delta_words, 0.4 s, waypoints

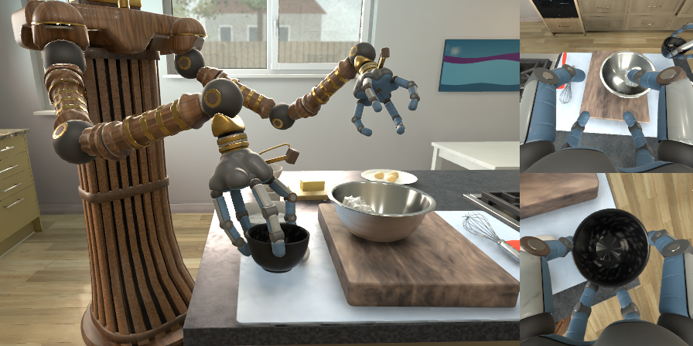R -5 317 625, 24 94 -24, -88 10 -47, 84, tips 0 -79 178, 95 5 180, -2 25 186, -22 -2 185. L 354 122 967, 9 61 -78, -69 -53 -49, 109, tips 0 65 179, 64 0 179, 0 -64 179, -65 0 179. Camera 435, 0 28 96, 100 0 0

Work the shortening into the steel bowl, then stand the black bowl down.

R left 10 down 40 near 2 tipaway 5 cw 5 tipright 1 close 15t500512500i487496502m501490496r511498495 L right 0 tipaway 0 open 1t500500500i500500500m500499500r500500500
